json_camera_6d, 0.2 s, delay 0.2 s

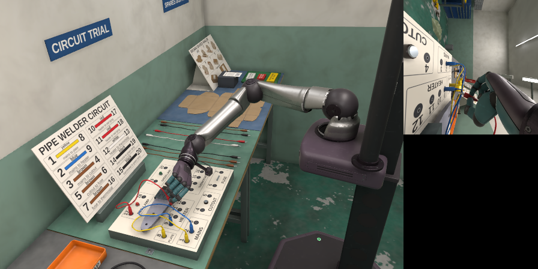R -111 215 1040, -66 74 -14, 35 14 -92, 0, tips 18 36 106, 19 55 108, 6 45 63, -10 43 56, -22 42 51. Base. Camera 1591, -7 -86 -50
{"arm": {"position": [-0.111, 0.215, 1.040], "rotation": [0.663, 0.659, 0.354, 0.355, 0.139, -0.925], "gripper": 0.000, "thumb": [0.018, 0.036, 0.106], "index": [0.019, 0.055, 0.108], "middle": [0.006, 0.045, 0.063], "ring": [-0.010, 0.043, 0.056], "little": [-0.022, 0.042, 0.051]}, "base": [0.000, 0.000, 0.000]}

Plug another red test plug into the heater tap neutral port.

{"arm": {"position": [-0.112, 0.225, 1.046], "rotation": [0.655, 0.659, 0.369, 0.375, 0.140, -0.916], "gripper": 0.000, "thumb": [0.018, 0.039, 0.104], "index": [0.019, 0.052, 0.106], "middle": [0.006, 0.045, 0.064], "ring": [-0.010, 0.043, 0.056], "little": [-0.022, 0.042, 0.051]}, "base": [0.000, 0.000, 0.000]}
